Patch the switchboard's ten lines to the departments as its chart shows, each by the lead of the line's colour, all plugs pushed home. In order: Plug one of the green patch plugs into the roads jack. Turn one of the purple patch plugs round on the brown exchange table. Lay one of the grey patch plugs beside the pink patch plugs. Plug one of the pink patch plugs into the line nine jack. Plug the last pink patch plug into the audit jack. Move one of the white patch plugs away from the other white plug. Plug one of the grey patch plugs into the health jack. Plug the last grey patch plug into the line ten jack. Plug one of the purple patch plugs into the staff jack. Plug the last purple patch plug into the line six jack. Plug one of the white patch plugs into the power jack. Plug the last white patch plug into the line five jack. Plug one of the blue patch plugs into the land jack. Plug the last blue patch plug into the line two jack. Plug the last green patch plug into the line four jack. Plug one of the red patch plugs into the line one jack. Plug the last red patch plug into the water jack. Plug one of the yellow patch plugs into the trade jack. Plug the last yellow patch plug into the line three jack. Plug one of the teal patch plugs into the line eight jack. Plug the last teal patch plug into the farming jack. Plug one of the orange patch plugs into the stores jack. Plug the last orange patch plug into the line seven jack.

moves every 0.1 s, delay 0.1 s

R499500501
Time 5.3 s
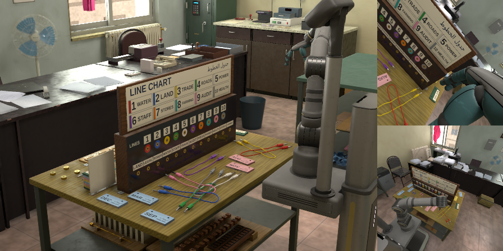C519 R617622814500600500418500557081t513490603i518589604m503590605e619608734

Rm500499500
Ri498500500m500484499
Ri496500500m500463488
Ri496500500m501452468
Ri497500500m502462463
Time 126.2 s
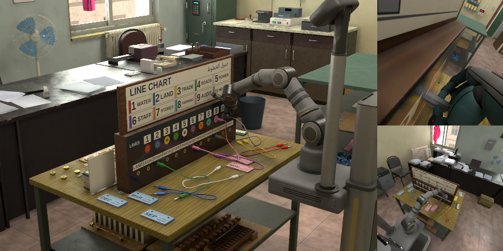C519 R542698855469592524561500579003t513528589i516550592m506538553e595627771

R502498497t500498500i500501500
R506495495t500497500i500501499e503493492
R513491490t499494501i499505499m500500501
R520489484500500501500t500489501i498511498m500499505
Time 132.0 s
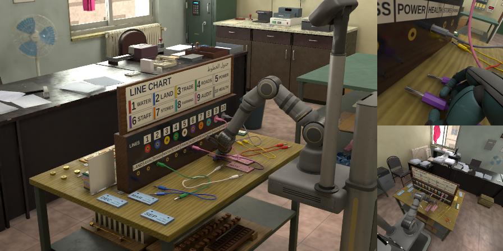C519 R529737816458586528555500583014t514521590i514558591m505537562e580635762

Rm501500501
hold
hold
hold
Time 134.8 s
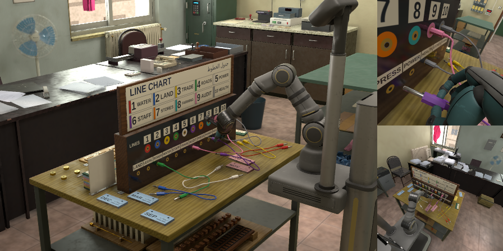C519 R526709803458586528555500583004t514527590i517548591m505538553e592620753

R473498459499501499500
R470503458498502498500
R465510459497503497500
R462516459497503496500
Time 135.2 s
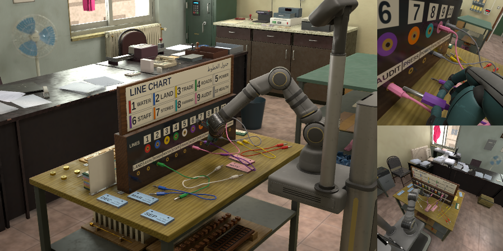C519 R516710787460588528557500582004t514527590i517548591m505538553e585624750

R460520463497504495500
R460521469497504495500t503514493i501487492
R464519477497503496500t504517491i502485490
R469515486497502498500t504519489i502482488
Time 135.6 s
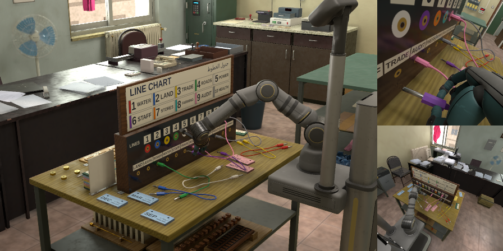C519 R502717775467591526561499579004t514527590i516548591m505538553e571638748

R477509494498501499500t505522487i504480486
R485505501499501500500t504518490i504483489m500500499
R492502504t503514493i502487492
R496500504t503512494i503489493
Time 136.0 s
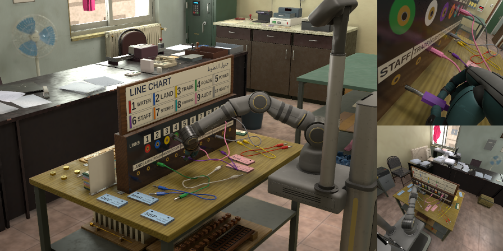C519 R495720774469592525562500578004t515527590i516548591m505538552e567647747

Ri502489493
R500499501
hold
hold
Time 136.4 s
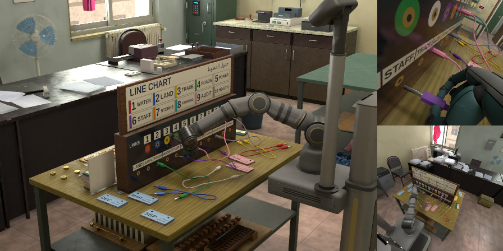C519 R494720774469592525562500578004t515527590i518548592m505538552e567647747

hold
hold
R500499501500503500500
R499500502500507499500
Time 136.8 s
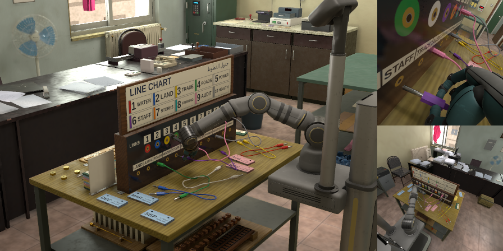C519 R494720774469592525563500578004t515527590i518548592m505538552e566647747

R498500502500509498500
R498501502499509498500
hold
R500500501500503500500
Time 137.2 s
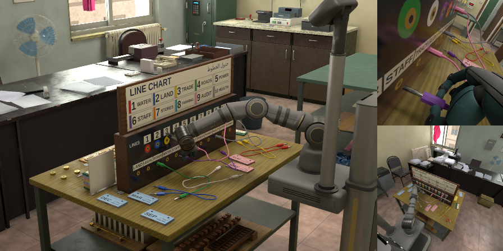C519 R494720775473592527570499571004t515527590i518548592m505538552e564653746

R501499501
hold
hold
R500499502
R499499502
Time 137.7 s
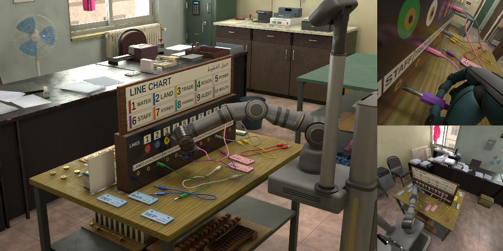C519 R494720775473592528571499571004t515527590i518548592m505538552e564654745

R497499503499500500500
R497500503i500488492
R497500504
R498499503
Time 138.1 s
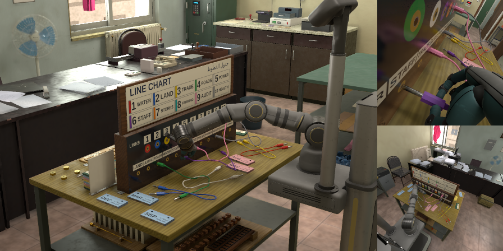C519 R493720776474593527571499571004t515527590i517548591m505538552e563655746

hold
R499499502
hold
Rt503514493i502487491
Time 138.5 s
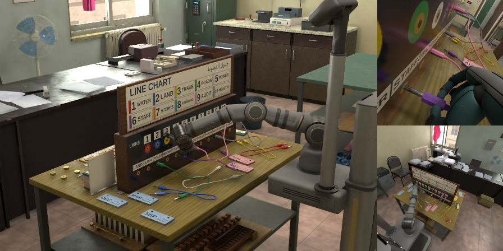C519 R492720776473592527571499571004t515527590i516548591m505538552e563656745

Rt504517491i503485489m500500501
Rt504519489i503483487
Rt504522487i504481486
Rt505524484i506479483
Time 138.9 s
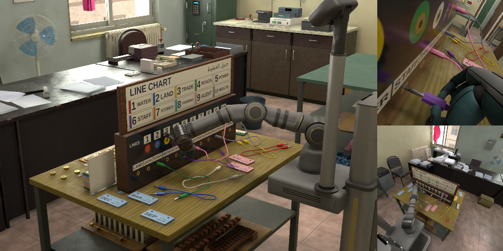C519 R492720776473592527570499571004t515527590i516548591m505538553e563656745

Rt505526482i506478481
hold
R499500503
R498500504500500501500
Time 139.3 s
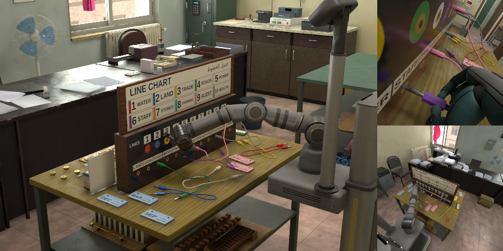C519 R492720776473592527570499571003t514527590i515548591m505538553e563656745

R498500504
hold
hold
hold
hold
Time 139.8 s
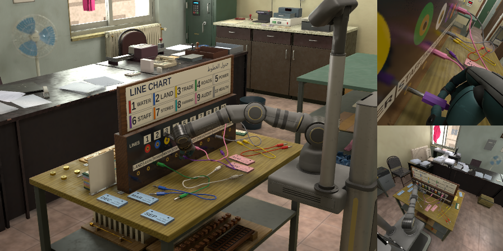C519 R491720777473592527570500571003t514527590i515548591m505538553e563657746

R501499501501500500500t505523485i505480485m500500499
R500499502503497503500t505519488i504483488
R500500502506494507500t504515492i503486492m500501498
R501500502507492509500t504511495i502490495
R501500501507492509500t503506497i501494497
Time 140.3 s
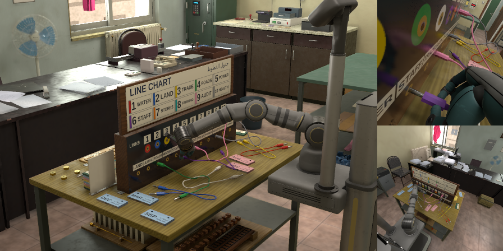C519 R491720778465588531566500575004t515527590i515548591m505539551e565652746

R501499501505494507500t502504498i500496498
Rt501503498i500497498m500499501
Rt500502499i500498498m500499502
Rt499500500i500498499m500499503
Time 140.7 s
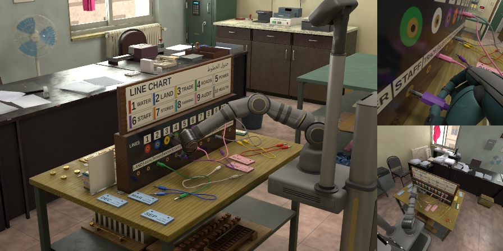C519 R491720778458585533562500579005t516526590i515549592m505538552e566647746

Rm500499503
Rt500502499i501496498m500499504
R500500500t501506498i502492496
Rt501511495i502488493m500500501
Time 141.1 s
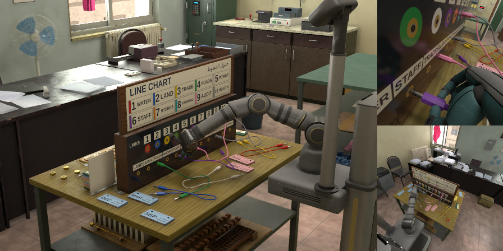C519 R491720778458585533562500579005t515526590i516549592m505537556e566648746

Rt501513494i502487492m500501498
Rt501514494i501486492m500500498
R497499502t501517492i498483488m500500498
R495499504500499499500t503518490i501481486m500500498
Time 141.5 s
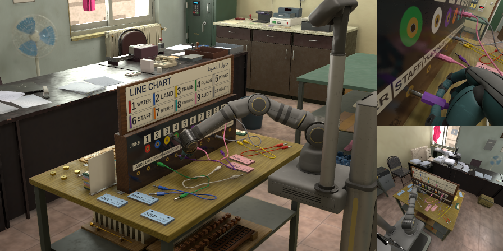C519 R490720778458585533562500579003t514527590i516548592m505537554e566648746

R492500507t503515493i503485490
R491500509t503513494i502486491m500501499
R490500510t503516492i503484489
R490500510t504518490i504482487
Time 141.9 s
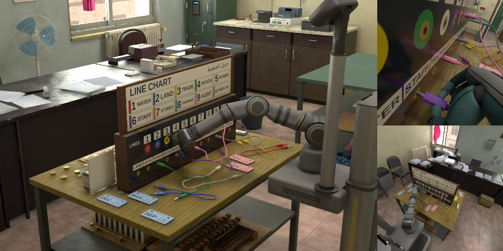C519 R488720780459585532561499579003t514527590i516548592m505538553e565651746

R489500510t504521488i504480484
R490500510t505523486i505478482
R493500508t506525484i506476480
R495500506t506526483i506475479
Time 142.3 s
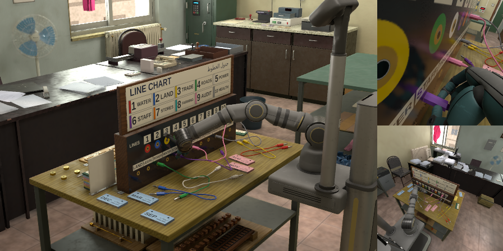C519 R485720781459585532561499579003t513528589i515548591m505538553e563655746

Rt505526482i506476479
hold
hold
R499500504t505520488i505480485
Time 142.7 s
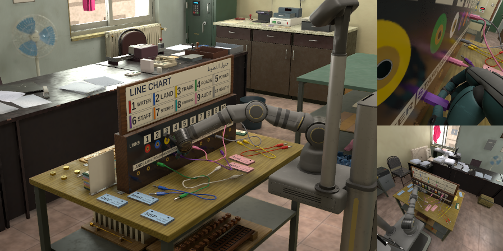C519 R485720781459585533561499579003t512528589i515549592m505538553e563655746

R501500502t502507497i502492496
R501500502t500499500i500499500
R502499501t500499500i500501500
R503497500t499498500i499502500
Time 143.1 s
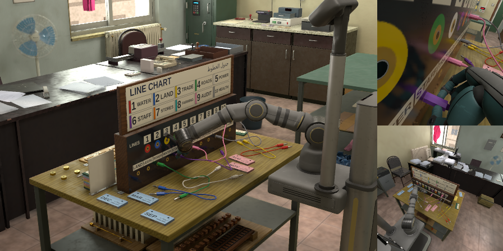C519 R486720781459585533561499579005t513527590i515550592m505538553e564654746

R507494498t500498500i500502500
R512489493t499494500i499507499m500500501
R518484489t500491501i499509499m500499505e511471496
R525480484499501500500t501493500i499507499m500500505e515465494
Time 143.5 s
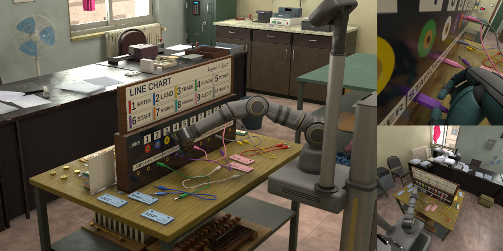C519 R489717779459585533561499579013t512521590i514556591m505538554e566648746

R532477481499502500500t502498500m500500505
R538475480499503499500m500500505
R543475482499503499500t501502500
R547478491500505499500m500499503
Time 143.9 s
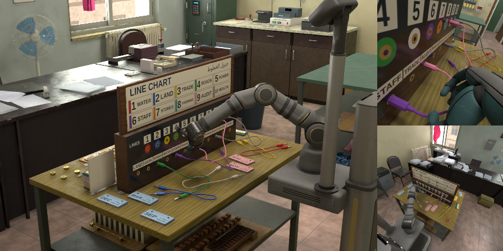C519 R501709772459585533563500578017t514519590i514559591m505537560e574633744

R550483501500506499500
R553489516500508500500
R553493526500509500500m500500501
R547497529501509500500
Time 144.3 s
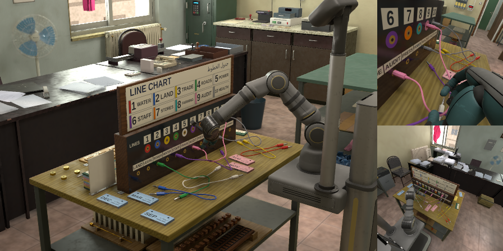C519 R520704775462585536569500572016t514519590i514559591m505537562e586622744

R538499526501507500500
R531500523501506500500
R530500523501506500500
R537500528501507501500
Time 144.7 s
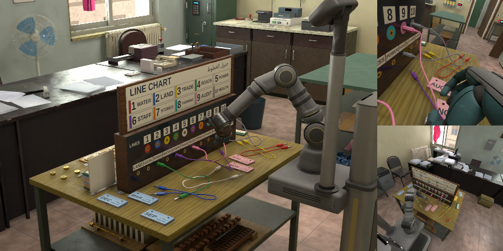C519 R532704784465584540575500566016t514520590i514559591m505537562e592617746

R545501535501509501500
R545506539501509501500
R539513539501509501500
R526522537501508501500
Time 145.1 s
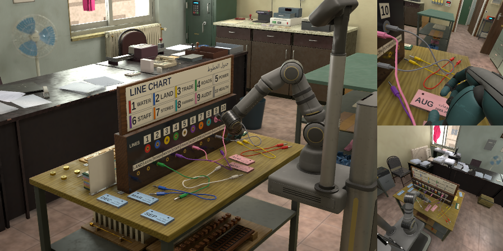C519 R547706797468583545581500558016t514520590i514559591m505537562e598615747

R516529536501508500500
R505534534501507500500
R497537532501505500500
R490536531501503501500
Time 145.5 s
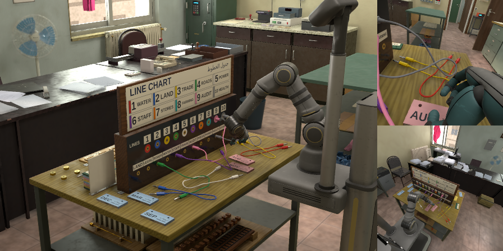C519 R551717809472583549586500551016t514520590i514559591m505537562e591621754

R486533530501502500500
R483527529
R481522528500501500500
R482516525
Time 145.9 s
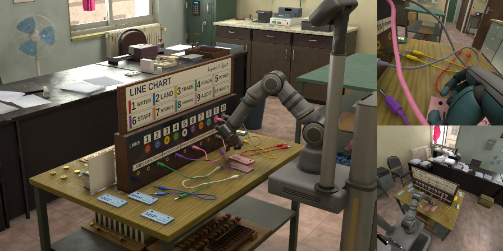C519 R545728820473582550587499549016t514520590i514559591m505537562e582631761

R484511522
R489507516500500501500
R493504512
R496501506
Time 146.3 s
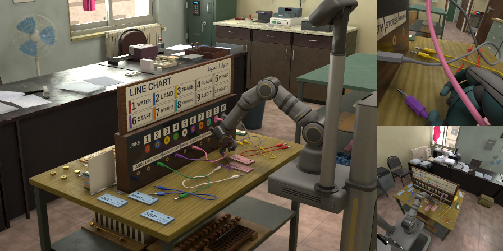C519 R541731826473582550588500548016t514520590i514559591m505537562e579637765

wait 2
R501500500
hold
R500500502
R497502506
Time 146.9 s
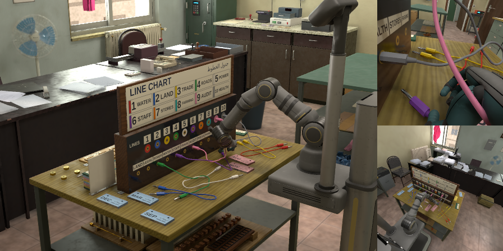C519 R540731827472582550587500548016t514520590i514559591m505537562e579637765

R494506511
R492510513
R493512512501500501500
R495512508
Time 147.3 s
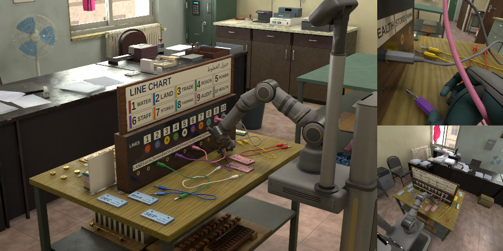C519 R538734831473582550588500548016t514520590i514559591m505537562e577642767

R498510505
R499506502500500500500
hold
hold
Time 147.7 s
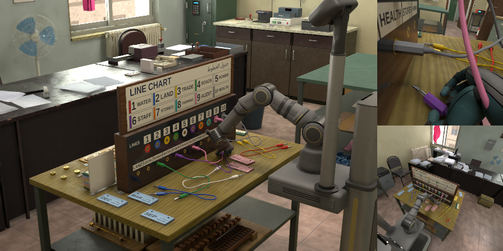C519 R537737832472582550588500548016t514520590i514559591m505537562e576644768

hold
Rt500505500i500496500
hold
Ri500496500
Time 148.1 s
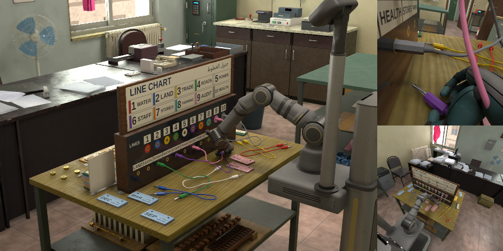C519 R537737832472582550588500548014t514521590i514558591m505537562e576644768

Ri500496500
Ri500496500
Rt500501500i500496500
Rt500497500i501495500
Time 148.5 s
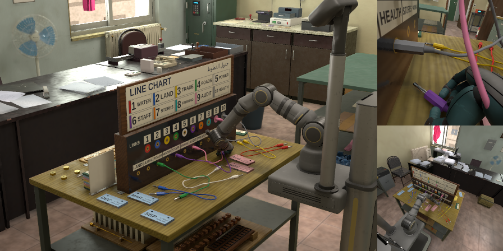C519 R537737832472582550588500548008t514524590i515553591m505537562e576644768

hold
Ri501495500
Ri500495500
Ri500495500
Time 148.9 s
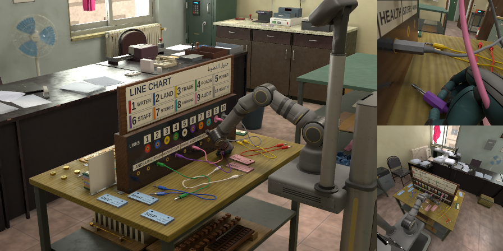C519 R537737832472582550588500548009t514522590i516549592m505537562e576644768

Rt500506499i500496498
Rt502517493i503487491m500500498
Rt503527485i505480482m500500497
R501499500t504527483i506478480
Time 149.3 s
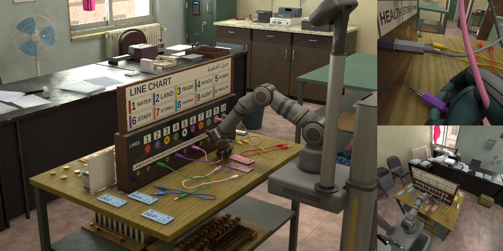C519 R537737832472582550588500548005t514525590i516547591m505537562e576644768

R502497499t504527483i506476479m500500497
R504493495i506476478
R507489491500499500500m500500497
R512486486
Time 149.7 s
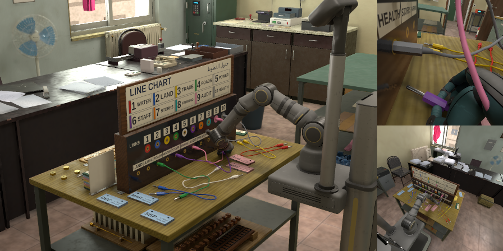C519 R538736831472582550588500548003t513527589i516547592m505537558e577642767

R518485481499498499500
R523483476499497499500m500500498
R525481472498496499500
R525476469498494499500
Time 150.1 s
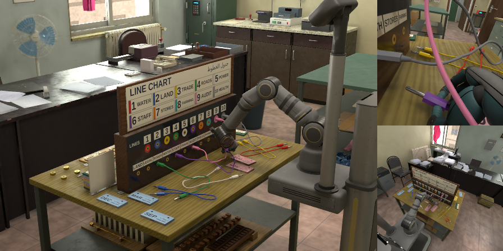C519 R544730824471582549586500551002t513527590i516547592m505537556e582632763

R522471468498493499500m500500498
R515465467498491499500
R507459467498490498500
R498456467498490498500
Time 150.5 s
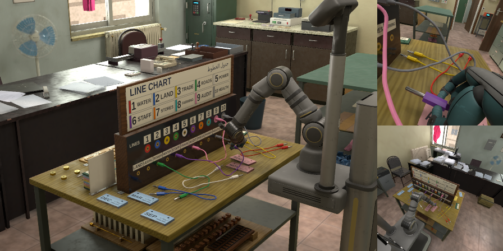C519 R551719812467583544581500559002t513527590i516547592m505537554e593619754

R488457468498490498500
R476461470498490498500
R465466472498489498500
R456471476498490498500
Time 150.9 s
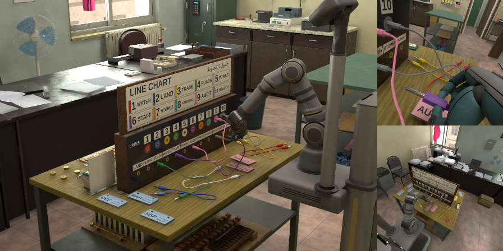C519 R546705800464585538572500569002t513527590i516547592m505537554e601613747

R449478483498490498500
R446486493498491498500
R447493503498492498500
R453498510499493499500
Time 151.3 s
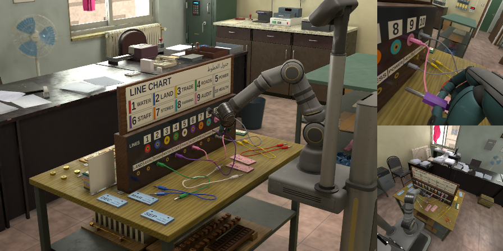C519 R528697794462587532564500577002t513528590i516547592m505537553e595617749

R461501514499495500500
R471502514500497500500
R482502512
R490501508
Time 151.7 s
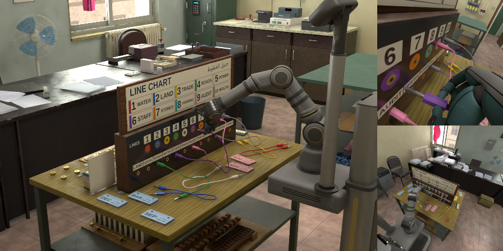C519 R514698798462588529559500580002t512528590i516547592m505537553e587623752

R496500504500499501500
hold
hold
hold
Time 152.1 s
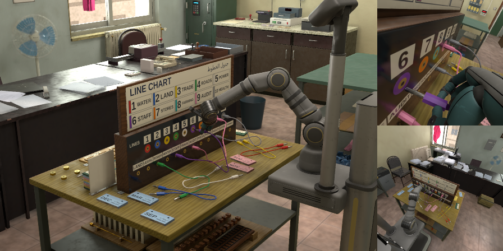C519 R513698800461588528559500581002t512528590i516547592m505537553e587623753

R500500501500506500500
R499500501499511499500t507525483i507475477m500501499
R498501502499511499500
R498500503
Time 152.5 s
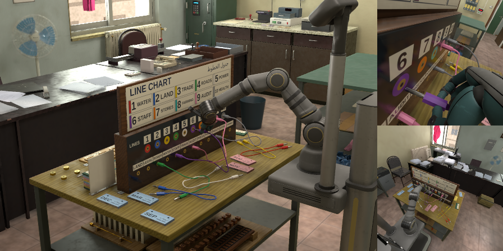C519 R512698800464588531565500576003t513527590i516547592m505538553e584626753

R497500504
R496499504
R494499506
R493499507
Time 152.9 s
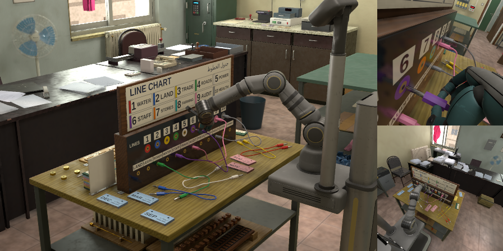C519 R511698801465588532567500574003t514527590i515547592m505538553e582627754

R492500508
R492500508
R492499508
R491499509
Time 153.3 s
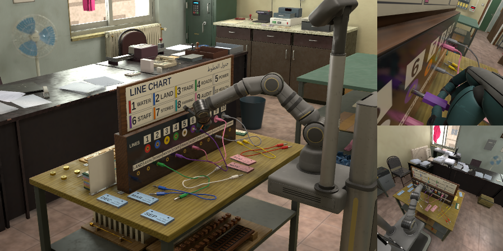C519 R508698803465588532567500574003t513527590i515547592m505538553e580630755

R490500510
R489500510
R488500511
R489500510
